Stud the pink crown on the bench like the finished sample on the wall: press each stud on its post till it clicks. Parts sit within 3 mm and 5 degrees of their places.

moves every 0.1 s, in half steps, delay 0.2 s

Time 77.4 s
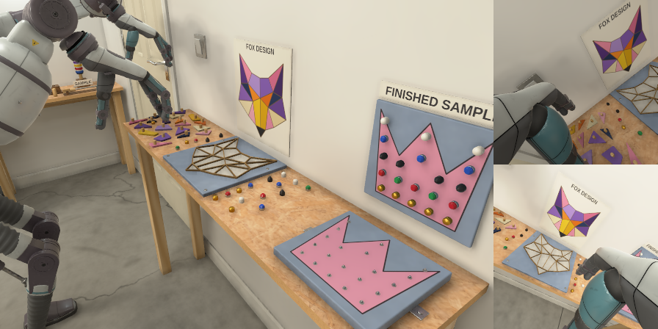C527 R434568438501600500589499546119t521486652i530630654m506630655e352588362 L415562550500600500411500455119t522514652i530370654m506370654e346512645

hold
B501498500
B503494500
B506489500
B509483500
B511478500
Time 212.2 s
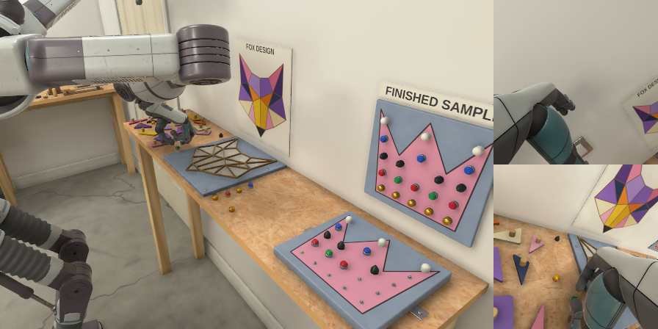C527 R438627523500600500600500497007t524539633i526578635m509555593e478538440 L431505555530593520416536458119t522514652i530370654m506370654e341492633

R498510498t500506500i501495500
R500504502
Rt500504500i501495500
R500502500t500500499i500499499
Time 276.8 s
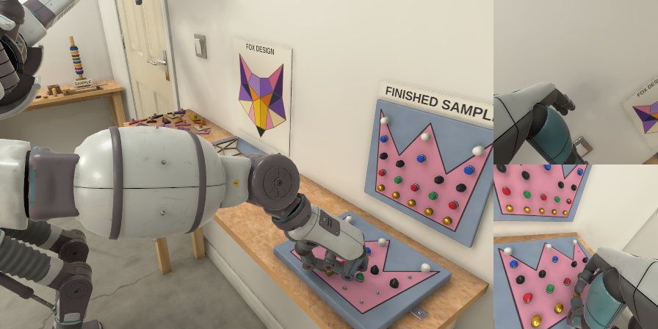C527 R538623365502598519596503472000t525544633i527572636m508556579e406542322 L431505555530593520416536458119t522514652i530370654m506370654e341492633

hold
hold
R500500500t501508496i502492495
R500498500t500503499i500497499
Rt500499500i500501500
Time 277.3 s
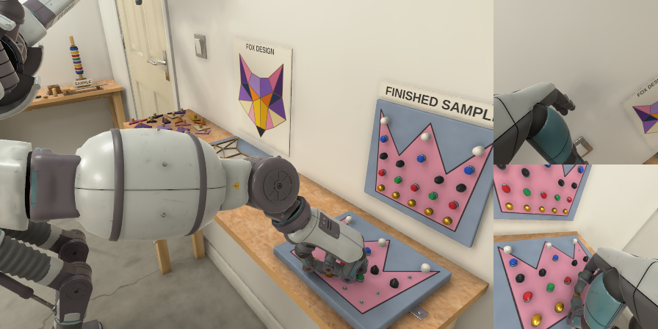C527 R538623365502598519596503472000t525544633i527572636m508556579e406542323 L431505555530593520416536458119t522514652i530370654m506370654e341492633

R500498502
Rt500498500i500501500
Ri500501500
Rt500497500i500504500m500499503
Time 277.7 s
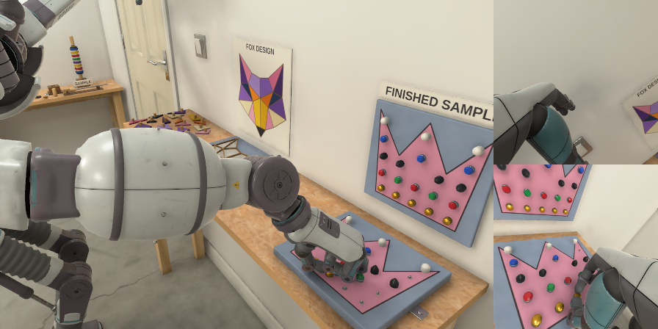C527 R538623365502598519596503472002t525542633i527573636m508556579e406542323 L431505555530593520416536458119t522514652i530370654m506370654e341492633

R500498500t499496500i499505499m500499507
R500490500m500500507
R500484498t499503500i500497500m500500511
R500484498498500500500t500507500i501495500
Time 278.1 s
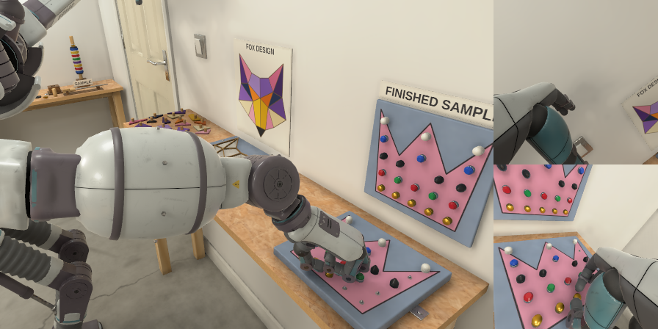C527 R538622365502598519596503472007t525539633i526578635m508555585e405542322 L431505555530593520416536458119t522514652i530370654m506370654e341492633

R500488498494500500500i501495500e500508502
R500492500488500503500t500504500i501495500
R502496500484500503500t499502500i500495500
R500500502482500503500t499502500i500495500
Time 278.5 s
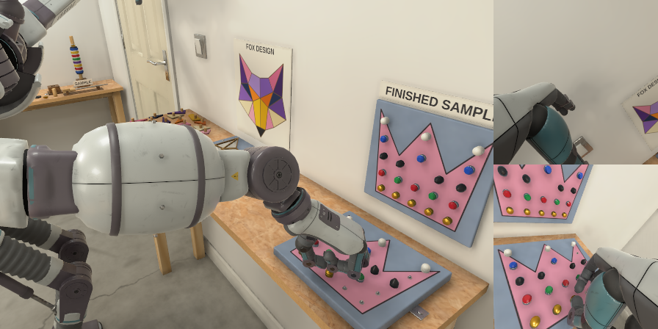C527 R537619365502599515596503471000t524545633i527572636m508555593e406543322 L431505555530593520416536458119t522514652i530370654m506370654e341492633

R500502502484502501500t500503500i500495500
R500502504486500501500t501504500i501496500
R502504502488500501500t500504500
R500508502492500500500t500501499i500498499m500500499
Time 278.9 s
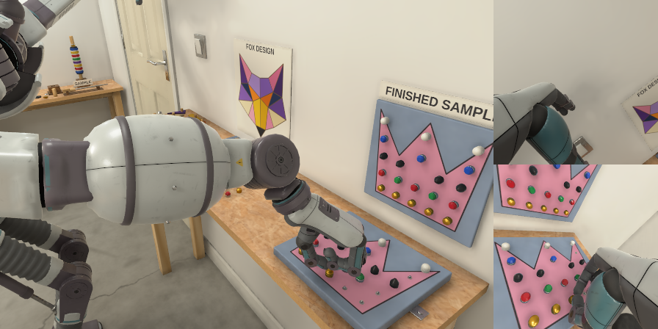C527 R537620365500600502596500471000t524549634i528566636m508555593e408542324 L431505555530593520416536458119t522514652i530370654m506370654e341492633

R500516502t500502498i500497498m500500497
R500522500m500499496
R498528498t501503499i501496499m500500496
R498534498500500502500t501506498i501494498m500500496
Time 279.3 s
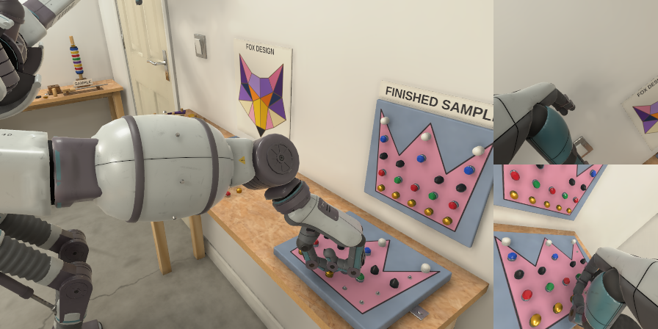C527 R538622365501600500596499471000t524549632i528565634m509555590e410542324 L431505555530593520416536458119t522514652i530370654m506370654e341492633

R498540498t501508497i501492497m500500496
R498540498m500500496
Rm500500496
Rm500500496
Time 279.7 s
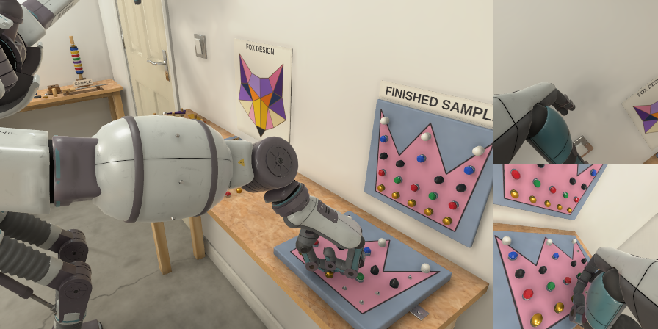C527 R538622365501600500596499471000t523550631i528565633m509555585e410542325 L430504556530593520416536458119t522514652i530370654m506370654e341492633

Rm500500496
R498536496m500500497
R498520496m500501497
R498500500t502507499i501493499
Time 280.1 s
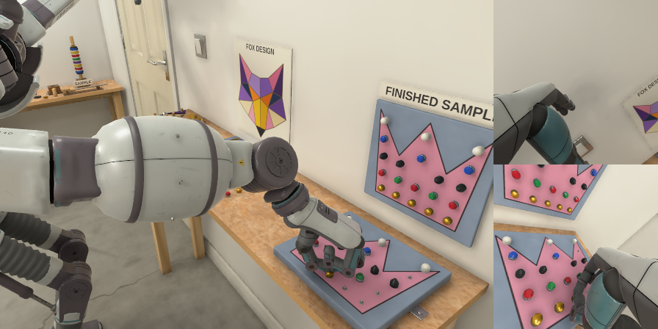C527 R538622365501600500596499471000t523550631i528565633m509555580e410542325 L430505556530593520416536458119t522514652i530370654m506370654e341492633

R493480514500498502500t502503500i501497500m500500502
R485464533500494502500t501495501i499507501m500498509
R475466561500490502500t501490501i498513501m500499508
R468480585500486502500t500490501m500500508
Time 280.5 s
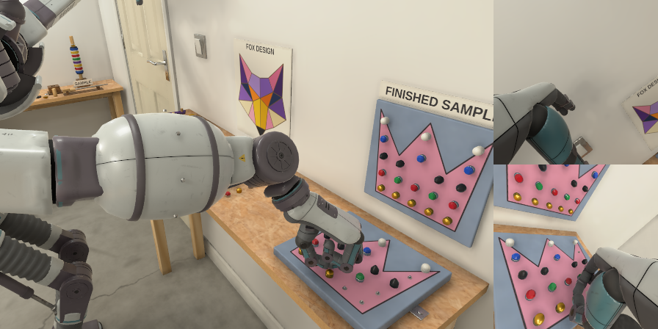C527 R536619368499600500596501473000t524549633i528566635m509554582e409542324 L432505555530593520416535458119t522514652i530370654m506370654e341492633

R464496596500484504500m500501507
R464502598500484504500
R464502598500484504500i500501500
R464500598500482504500
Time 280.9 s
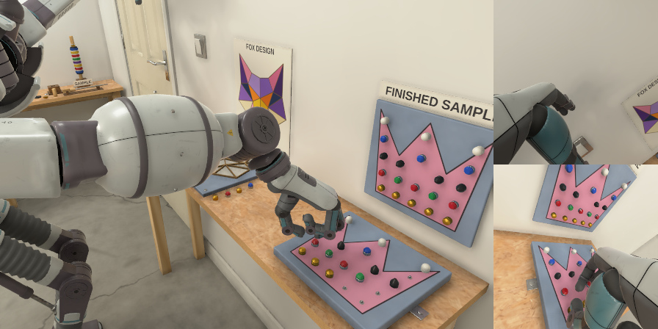C527 R528616388498600500599502484006t524539633i526577636m509554592e411541325 L431505555530593520416536458119t522514652i530370654m506370654e341492633

R462500598500482504500
R462500598502484504500
R464500598502484504500
R464500598500484504500
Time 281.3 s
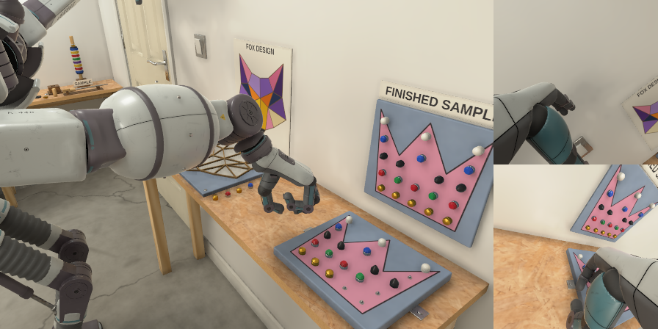C527 R520616409496600499600504496007t524539634i526578636m509555593e417540328 L431505555530593520416536458119t522514652i530370654m506370654e341492633

R462502598500484506500
R464502598502484504500e545490530 Le498500500
R466502596502484504500
R462500600500482504500
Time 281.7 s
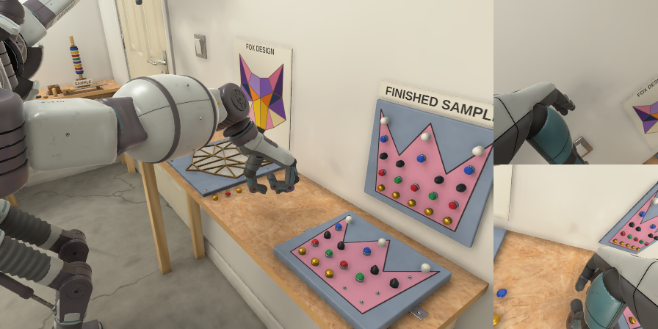C527 R512617430493600498599507508007t524539634i526578636m509555593e426539334 L431505555530593520416536458119t522514652i530370654m506370654e341492633

R466504588500484504500
R473510569500488504500
R480508551502492502500
R486506537502494502500
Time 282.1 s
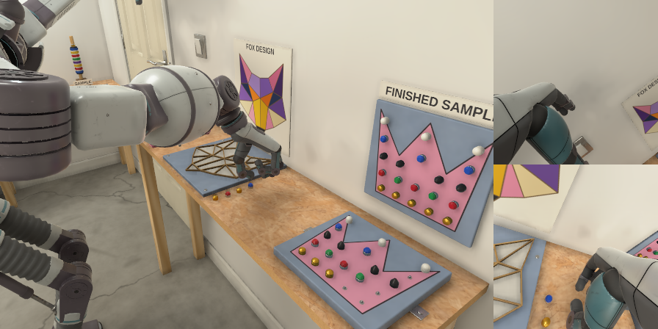C527 R505617449491600497598509519007t524539634i526578636m509555593e436537342 L431505555530593520416536458119t522514652i530370654m506370654e341492633

R491504518
hold
hold
hold
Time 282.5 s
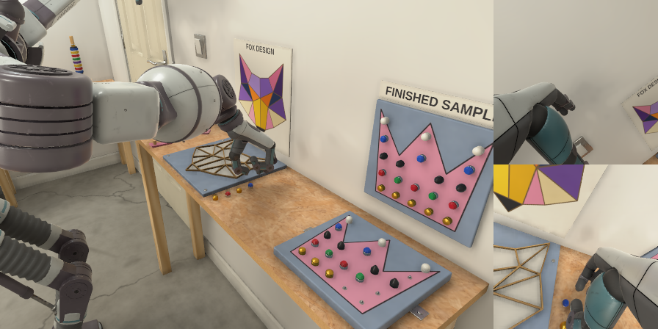C527 R503618454490600498597510522007t524539634i526578636m509555593e439537344 L431505555530593520416536458119t522514652i530370654m506370654e341492633

R496518504
R490536508e510500510
R492540506
R496532502
R498526500
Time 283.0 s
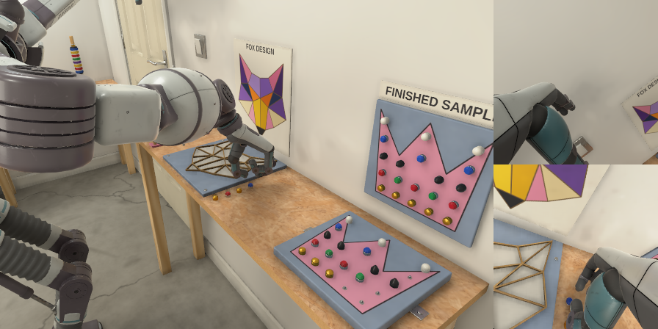C527 R502624455490600498597510522007t524539634i526578636m509555593e441537346 L431505555530593520416536458119t522514652i530370654m506370654e341491633

R500518500t500502500i500498500
R500510500t500506500i500495500
R500506500
Ri501495500
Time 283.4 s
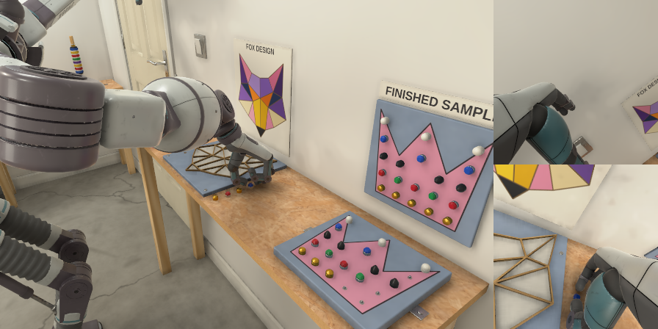C527 R502628455490599498597510522006t524540634i526577636m509555593e441538346 L431505555530593520416536458119t522514652i530370654m506370654e341492633

Rt500503500i501495500
Rt501500499i501498499
Rt501504496i501494496m500500497
R500500500t502509494i502491494m500499496
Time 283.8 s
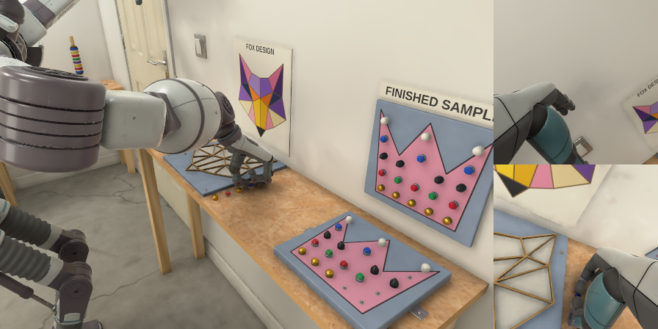C527 R502628455490600498597510522000t524543634i527572636m509555593e441538346 L431505555530593520416536458119t522514652i530370654m506370654e341492633

R500486500t501510495
R502470498t501508497i501493497m500500496
R509456488t501505498i500495498m500500496
R521450473500504500500m500500496
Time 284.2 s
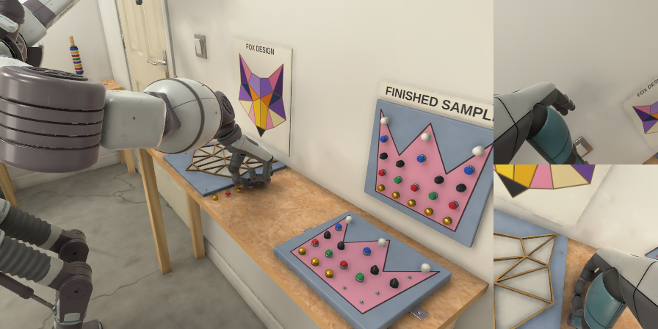C527 R502626455490600498597510522000t524543633i528572635m509554589e441538345 L431505555530593520416535458119t522514652i530370654m506370654e341492633

R540462450500508500500m500500496
R555478432500512500500m500500496
R565490419500514500500
R566498415500514500500m500500496
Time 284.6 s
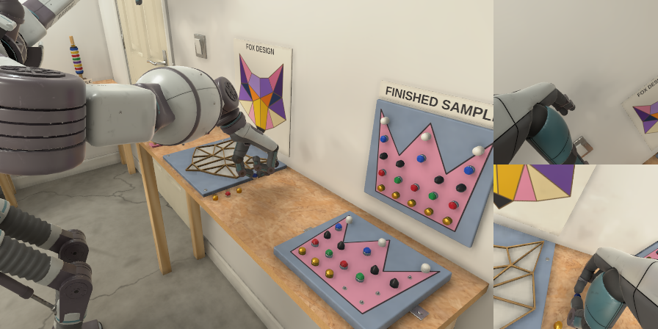C527 R508618447490600498598510518000t524543633i527572636m509554584e435537341 L431505555530593520416536458119t522514652i530370654m506370654e340492633

R566502415500514498500m500501497e481498483
R566502415498514498500t501507497i501493497
R566498415498514498500t501508497i501492496m500501499
R564500415500514500500t501509496
